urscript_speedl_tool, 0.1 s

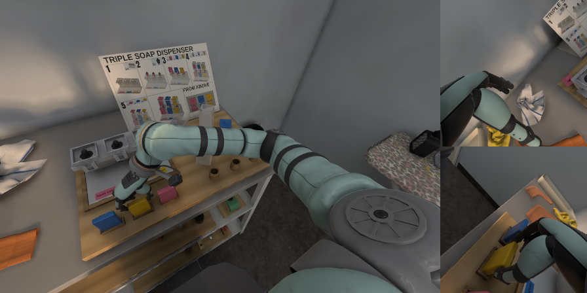R -187 448 198, 0 100 0, -85 0 -52, 30, tips 13 9 104, 12 67 105, 5 36 62. L -451 128 160, 0 100 0, 51 0 -86, 81, tips 13 10 103, 18 -89 104, 3 -90 105. Base. Head -31 41. Camera 1369, 5 74 67, 100 -7 0

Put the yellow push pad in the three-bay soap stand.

speedl(in_tool([0.000, 0.000, 0.000, 0.00, 0.00, 0.00]), a=5) # right
rq_move(214) # right
set_thumb([0.000, 0.044, -0.005]) # right
set_index([0.005, -0.035, -0.005]) # right
set_middle([0.000, 0.000, 0.000]) # right
speedl(in_tool([0.000, 0.000, 0.000, 0.00, 0.00, 0.00]), a=5) # left
rq_move(0) # left
set_thumb([0.000, 0.000, 0.000]) # left
set_index([0.000, 0.000, 0.000]) # left
set_middle([0.000, 0.000, 0.000]) # left
set_base([0.000, 0.000, 0.00])
set_head([0.00, 0.00])
